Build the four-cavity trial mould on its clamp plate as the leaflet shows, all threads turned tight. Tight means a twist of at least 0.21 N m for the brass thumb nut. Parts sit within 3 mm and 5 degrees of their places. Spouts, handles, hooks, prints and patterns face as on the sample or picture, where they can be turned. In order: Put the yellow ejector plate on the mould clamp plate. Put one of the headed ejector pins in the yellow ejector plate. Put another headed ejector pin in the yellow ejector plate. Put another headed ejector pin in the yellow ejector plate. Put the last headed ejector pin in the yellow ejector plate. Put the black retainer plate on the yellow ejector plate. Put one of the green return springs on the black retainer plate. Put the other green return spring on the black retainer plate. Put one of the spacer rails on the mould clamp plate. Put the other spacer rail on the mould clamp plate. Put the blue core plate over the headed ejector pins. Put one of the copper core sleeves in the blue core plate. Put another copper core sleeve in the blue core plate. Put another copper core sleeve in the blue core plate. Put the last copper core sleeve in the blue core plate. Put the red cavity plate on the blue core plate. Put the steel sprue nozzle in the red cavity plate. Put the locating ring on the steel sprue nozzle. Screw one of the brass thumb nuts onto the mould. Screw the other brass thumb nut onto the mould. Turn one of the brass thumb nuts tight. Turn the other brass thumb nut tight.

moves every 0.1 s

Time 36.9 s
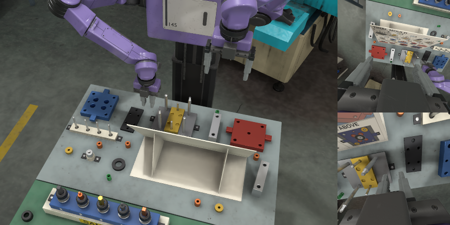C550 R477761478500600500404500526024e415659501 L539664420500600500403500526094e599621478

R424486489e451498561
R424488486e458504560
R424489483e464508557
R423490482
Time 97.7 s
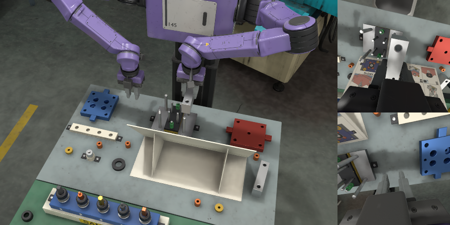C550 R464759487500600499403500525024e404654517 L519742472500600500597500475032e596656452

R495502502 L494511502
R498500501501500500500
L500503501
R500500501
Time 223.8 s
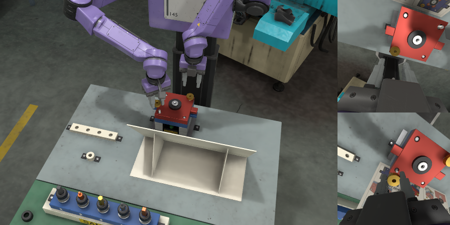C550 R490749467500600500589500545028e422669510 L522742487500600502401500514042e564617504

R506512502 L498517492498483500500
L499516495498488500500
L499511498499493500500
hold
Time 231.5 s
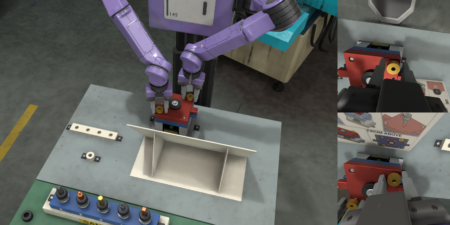C550 R491758467500600500401500488038e448643508 L522758484500600500596500473038e584648471

R500500500500444500500 L500500500500443500500
R499500500500436500500e474521498 L499500500500435500500e484481510
R499500500500432500500 L499499500500432500500
R500499500500431500500 L500499500500431500500
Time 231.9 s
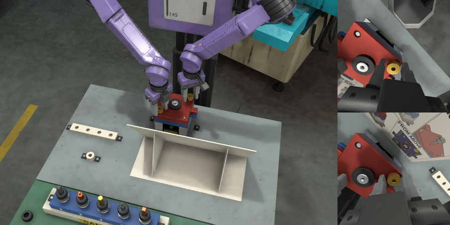C550 R491758467500600500431500428038e440649507 L521758484500600500592500540038e579643474

R500499500500430500500e478523499 L500500500500430500500
R500500500500430500500 L500500500500430501500e477479517
R500500500500430500500 L500500500500430500500
R500500500500431500500 L500500500500430500500
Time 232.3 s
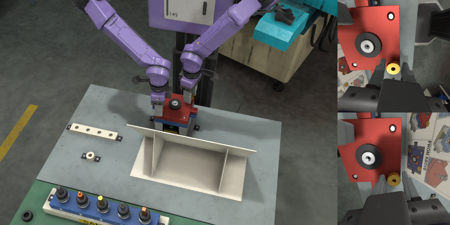C550 R491758467500600500499500400038e433657507 L521758484500600500539500592038e572636479

R500500500500431500500e485521501 L500499500501430500500
R500500500500430500500 L501500500500430500500
R500500500500430500500 L500499500500430501500
R500500500500430500500e487520502 L500500500500430500500e474487524
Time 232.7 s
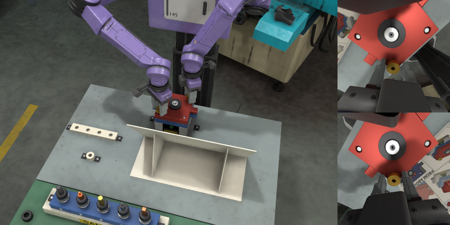C550 R491758467499600500561501421038e429663507 L522758484500600500473500596038e563630487

R500500500500430499500 L500500500500430500500
R500500500500430499500 L500500500500430500500
R500500500500430500500e491519502 L500500499500430500500
R500500500499431500500 L500499500500430500500
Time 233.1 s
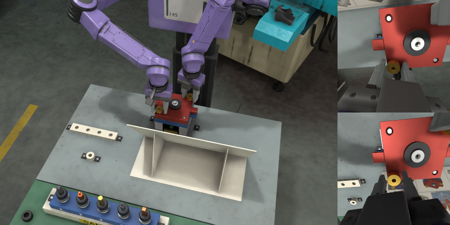C550 R491757467500600500600500493038e426669508 L522758484500600500410500543038e555627495

R500500500499431500500e491520503 L500499500500431501500
R500500500500431500500 L500500500500431501500e487497515
R500500500500431500500 L500500500500432500500e493499508
R500500500500438500500 L500500500500439500500e497500503
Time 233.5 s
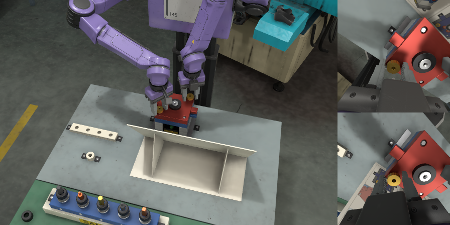C550 R491757467500600500578500563038e424675509 L521758484500600500405500469038e550625500

R500500500500449500462 L500500500500449500462
R500500500500466500500 L500500500500467500500
L500500500500482500500
hold
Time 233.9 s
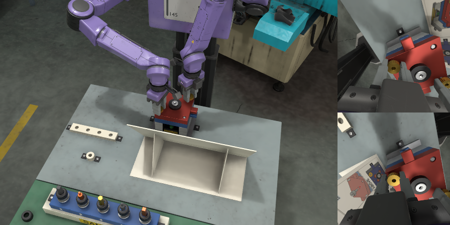C550 R491757467500600500549500587028e423678509 L521758484500600500422500437028e549625501

hold
hold
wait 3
R500499500500514500500 L500500500500514500500
R500499500500529500500 L500500500500529500500
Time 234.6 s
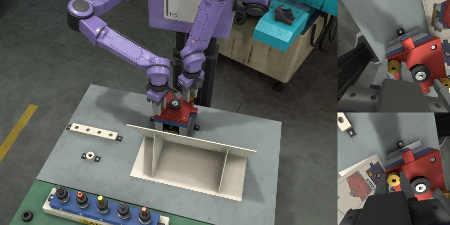C550 R491757467500600500550500586028e423677509 L521758484500600500422500438028e549625501

R500499500500548500500e502490499 L500500500500548500500
R500500500500561500500 L500500500500561500500e520504480
R500500500500570500500 L500500500500570500500
R500500500500573500500 L500500500500574500500
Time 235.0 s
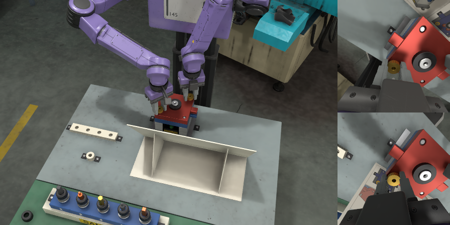C550 R491758467500600500589500545028e424674509 L521758484500600500400500491028e554626496

R500500500500575500500e507480498 L500500500500575500500
R500500500500575500500 L500500500500575500500
R500500500500576500500e509481498 L500500500500575500500
R500500500500575500500 L500500500500575500500
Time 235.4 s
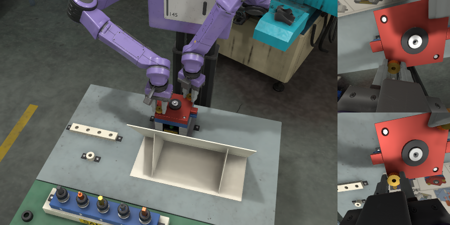C550 R491758467500600500594500466028e427667508 L522758484500600500426500567028e562629488

R500500500500575500500e511480498 L500500500500575500500e533521471
R500500500500575500500 L500500500500575500500
R500500500500576500500e513479499 L500500500500575500500
R500500500500576500500 L500500500500575500500
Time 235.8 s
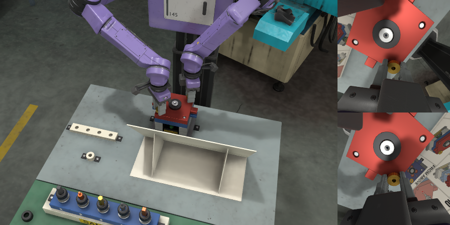C550 R491758467500600500540500408028e430661507 L522758484500600500498500600028e572636479

R500500500500576500500e516479499 L500500500500575500500e527525481
R500500500500575500500 L500500500500575500500
R500500500500575500500e519478500 L500500500499576500500e522525484
R500500500500575500500 L500500501499576500500
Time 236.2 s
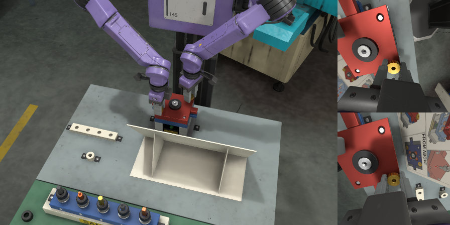C550 R491758467500600500470500405028e436654507 L522758484500600500564500577028e580643474

R500500500500575500500e523478501 L500500501500576500500e519524488
R500500500500574500500 L500500501500574500500
R500500500500566500500 L500500501500566500500
R500500500500555500510e520484502 L500500501500555500510e512516494
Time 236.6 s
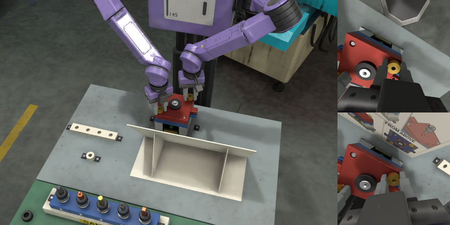C550 R491758467500600500407500464028e443646507 L521758484500600500600500497028e585650470

R500500500500537500500 L500500501500537500500
hold
hold
R500499500500500500500 L500500500500500500500
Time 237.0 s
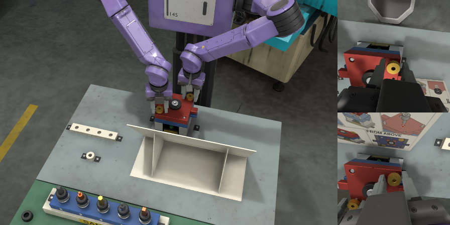C550 R491758467500600500400500496038e447644508 L522758484500600500594500466038e587653469

R500499500500487500500 L500500500500486500500
R500499500500472500500 L500500500500471500500
R500500500500454500500e481515498 L500500500500452500500e491487505
R500500500500440500500 L499500500500438500500
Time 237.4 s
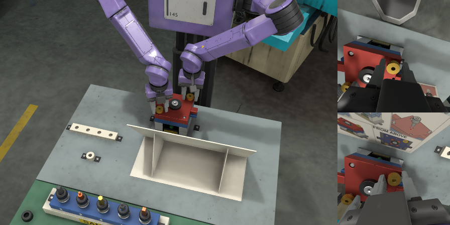C550 R491757467500600500404500473038e444646507 L522758484500600500599500489038e586651470

R499500500500431500500e474524498 L499500500500429500500e486481508
R499500500500427500500 L499499500500425500500
R500500500500426500500e476525499 L500499500500424500500
R500500500500426500500 L500500500500424500500
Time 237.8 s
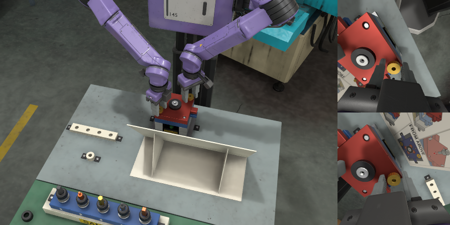C550 R491758467500600501449501414038e436653507 L521758484500600500578500562038e580644473

R500500500499426500500e481524500 L501500500500424500500e478478515
R500500500499426500500 L501500500500423500500
R500500500499426500500e484523501 L500500500500423501500
R500500500500426500500 L500500500500423501500
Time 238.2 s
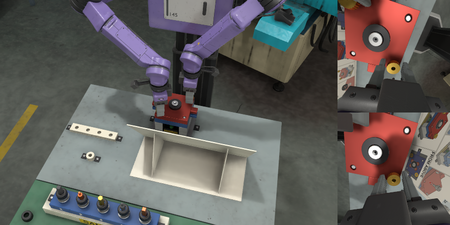C550 R491758467500600500526500404038e431660507 L521758484500600500507500600038e573637479

R500500500500426500500e486523501 L500500500500424500500e472479523
R500500500500426500500 L500499500501424500500
R500500500500426500500e488523502 L500499500501424500500
R500500500500426500500 L500500500500423500500
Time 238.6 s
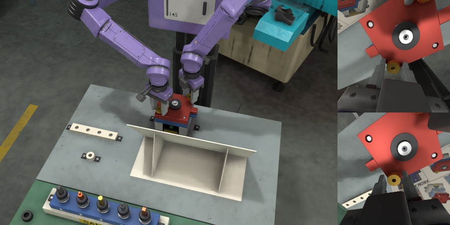C550 R491758467500600500582500443038e427667508 L521758484500600500439500579038e564630486

R500500500500426500500 L500500500500423500500
R500500500499426500500e491519503 L500500500500424500500e474490525
R500500500499426500500 L500500500500424500500
R500500500500427500500e491520504 L500500500500426500500
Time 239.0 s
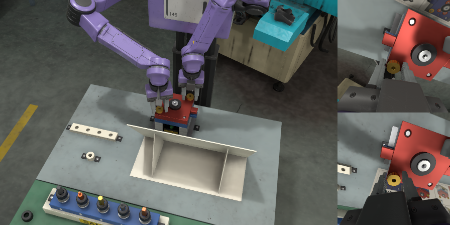C550 R491758467500600500595500530038e424673508 L521758484500600500400500498038e555627495

R500500500500435500500 L500500499500433500500
R500500500500446500462 L500500499500444500462
R500500500500464500500 L500500500500463500500
hold
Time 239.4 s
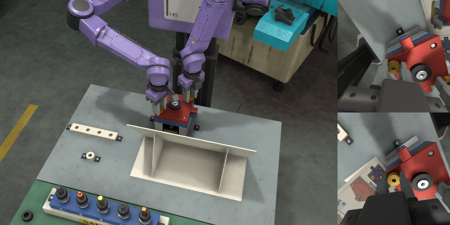C550 R491758467500600500559500580028e423677509 L521758484500600500422500437028e550626500

hold
hold
hold
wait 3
R500500500500514500500 L500500500500514500500
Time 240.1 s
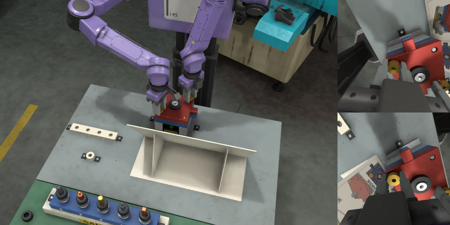C550 R491758467500600500554500584028e423677509 L521758484500600500426500432028e549626501

R500500500500529500500e501496499 L500500500500529500500e509501491
R500500500500548500500 L500500500500548500500
R500500500500561500500e504488498 L500500500500561500500
R500500500500569500500 L500500500500570501500e522505478
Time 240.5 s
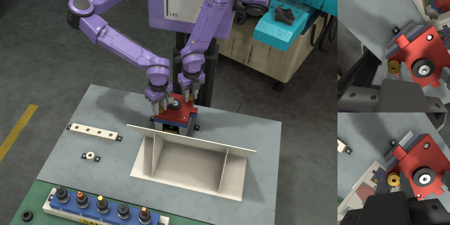C550 R491758467500600500583500556028e424675509 L521758484500600500405500467028e552626497

R500500500500573500500 L500500500500574501500
R500500500500575500500 L500500500500575500500e528510474
R500500500500576500500 L500500500500575500500
R500500500500576500500e509481498 L500500500500575500500
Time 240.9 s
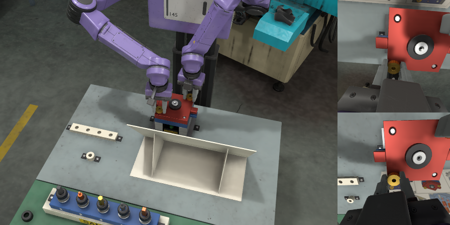C550 R491758467500600500598500480028e426669508 L522758484500600500411500546028e560629490

R500500500500575500500 L500500500500575500500
R500500500500575500500e510482498 L500500500500575500500e533520472
R500500500500575500500 L500500500500575500500
R500500500500576500500e512480499 L500500500500575500500
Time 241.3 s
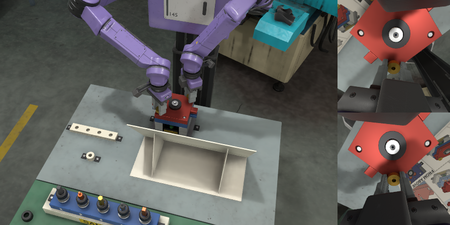C550 R491758467500600500552500415028e429663507 L522758484500600500473500596028e569634481

R500500500500576500500 L500500500500575500500
R500500500500575500500 L500500500500575500500e528525480
R500500500500575500500 L500500500500575500500
R500500500500575500500e520478500 L500500500500576500500
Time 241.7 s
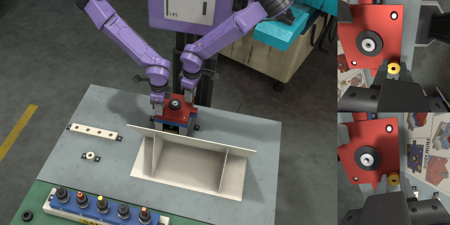C550 R491758467500600500484500401028e434655507 L522758484500600500542500591028e578642475

R500500500500575500500 L500500500500576500500
R500500500500576500500e522478501 L500500500500576500500e520523488
R500500500500574500500 L500500500500574500500
R500500500500566500500 L500500500500566500500e516521491
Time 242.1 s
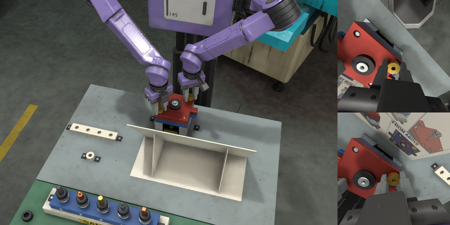C550 R491758467500600500412500453028e441648507 L521758484500600500598500521028e584649471

R500500500500555500510 L500500500500555500510
R500500500500537500500 L500500500500537500500
hold
hold
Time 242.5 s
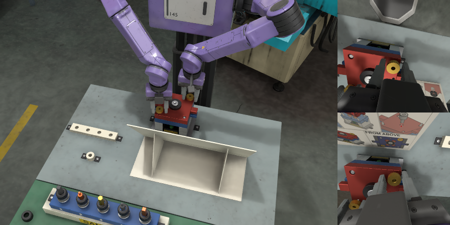C550 R491758467500600500400500498038e447644508 L522758484500600500597500474038e587653469

R500500500500500500500 L499500501500500500500
R500500500500486500500 L500500501500487500500
R500500500500471500500e486511498 L500500501500472500500
R500500500500453500500 L500500500500453500500e490487505
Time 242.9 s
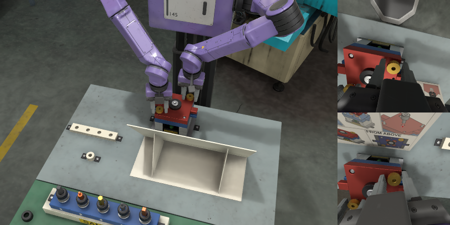C550 R491758467500600500400500491038e446644507 L522758484500600500598500481038e586652469

R500500500500439500500 L500500500500439500500
R499500500500430500500 L500500500500430500500e486481508
R499500500500426500500 L500499500500427500500
R500500500500424500500e476525499 L500499500500426500500
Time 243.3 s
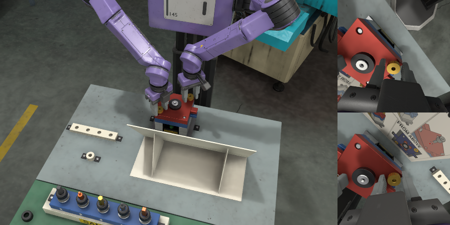C550 R491758467500600501429500429038e438651507 L521758484500600500588500548038e582646472

R500500500500424500500 L500500500500426500500e480478513
R500500500500424500500 L500500500500425500500
R499500500499424500500 L500500500500425500500e477479516
R500500500499424500500e484523501 L500499500500425500500
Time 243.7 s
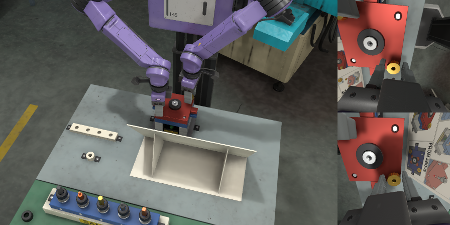C550 R491758467500600501504501400038e432659507 L521758484500600499526501597038e575639476

R500500500500424500500 L500500500501425500500
R500500500500424500500e486523502 L500500500501425500500
R500500500500424500500 L500500500500425500500
R500500500500424499500e488521503 L500500500500426500500
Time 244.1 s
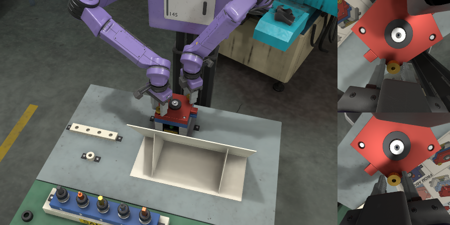C550 R491758467500600500576500435038e428666507 L521758484500600500448500585038e567633483

R500500500500424500500 L500499500500426500500
R500500500500424500500e490520503 L500500500500426501500
R501500500499424500500 L500500500500425500500
R501500500500424500500e491521503 L500500500500425500500e476491523
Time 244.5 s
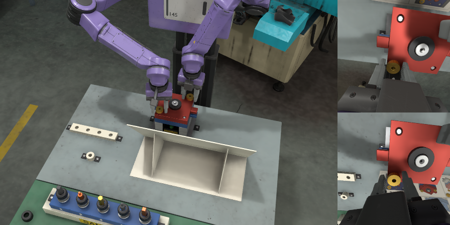C550 R491758467500600500600500502038e425672508 L521758484500600500405500531038e558628492

R500500500500426500500 L500500500500427500500
R500500500500433500500 L500500500500435500500
R500500500500445500462e496514502 L500500500500446500462
R500500500500463500500 L500500499500464500500
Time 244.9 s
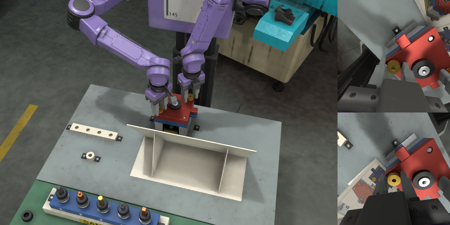C550 R491758467500600500565500576029e423677509 L521758484500600500414500449036e551626498

hold
hold
hold
hold
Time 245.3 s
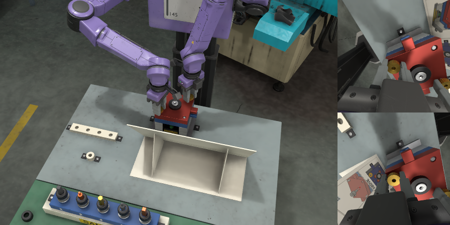C550 R491758467500600500551500586028e423678509 L521758484500600500423500436028e550626499

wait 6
R500501500
hold
hold
R500501500500514500500 L500500500500514500500
R500501500500529500500 L500500500500529500500
R500501500500548500500e502490499 L500500500500549500500e514502486
R500501500500561500500 L500500500500562500500
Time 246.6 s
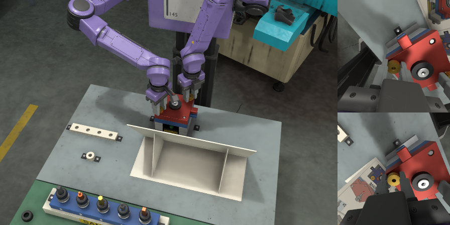C550 R491758467500600500569500572028e423676509 L521758484500600500410500456028e552626498

R500501500500570500500e504486498 L500500500500570500500
R500501500500574500500 L500500500500573500500e526508475
R500501500500575500500 L500500500500574500500
R500501500500575500500 L500500500500575500500
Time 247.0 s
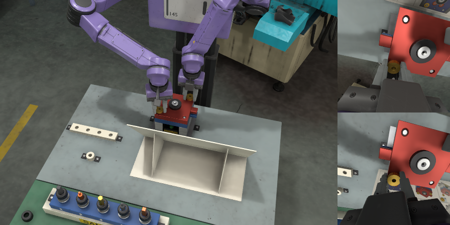C550 R491758467500600500599500514028e425672508 L522758484500600500402500521028e559628491

R500501500500575500500e508480498 L500500500500575500500e532517472
R500501500500575500500 L500500500500576500500
R500501500500576500500e508482499 L499500500500575500500
R500501500500576500500 L499500500500575500500
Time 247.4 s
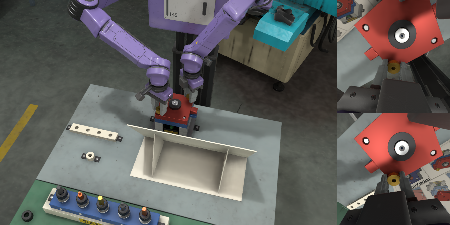C550 R491758467500600500571500430028e428665507 L522758484500600500458500591028e568634482

R500501500500576500500 L499500500500575500500e530524477
R500501500500575500500 L499500500500575500500
R500501500500575500500e515479499 L499500500500576500500e527525481
R500501500500575500500 L499500500500576500500
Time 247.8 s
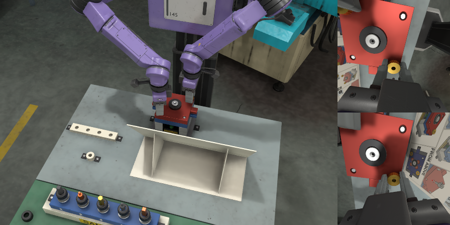C550 R491758467500600500498500400028e432658507 L522758484500600500537500593028e577641475

R500501500500576500500e518479500 L499500501500576500500e522524486
R500501500500576500500 L499500501500575500500
R500501500500575500500e522478500 L499500501500575500500e520524489
R500501500500574500500 L499500501500574500500
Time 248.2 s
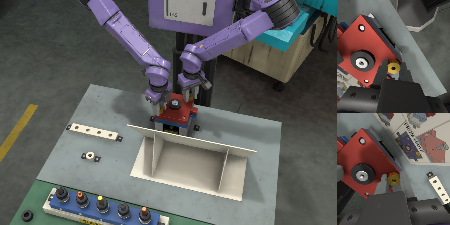C550 R491758467500600500425500433028e438651507 L522758484500600499593500536028e583648471

R500501500500566500500 L500500501500566500500
R500501500500555500510e520484501 L500500501501555500510
R500501500500537500500 L500500501501537500500
hold
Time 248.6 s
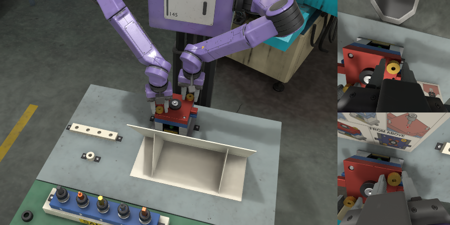C550 R491758468500600500400500491038e445646507 L522758484500600500596500473038e587653469

hold
R500499500500500500500 L500500501500500500500
R500499500500487500500 L500500501500487500500e498498501
R500500500500472500500 L500500500500472500500
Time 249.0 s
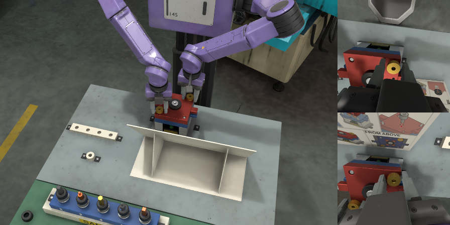C550 R491758467500600500400500495038e445645507 L521758484500600500595500469038e587653469

R500500500500454500500 L500500500500453500500e492489504
R499500500500440500500 L500500500500439500500
R500500500500431500500e476523498 L500500500500431500500e486482507
R499500500500428500500 L500500500500427500500
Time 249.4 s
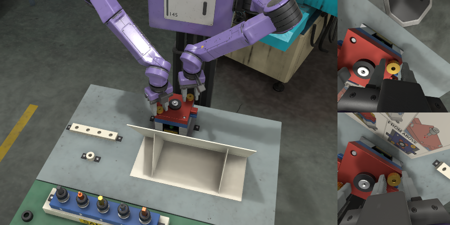C550 R491758467500600500413501451038e439650507 L522759484500600500599500516038e584649471

R500500500500426500500e478525499 L500499500500426500500e483480510
R500500500499426500500 L500499500500425500500
R500500500499426500500e481524501 L500500500500425500500
R500500500499426500500 L500500500501425500500
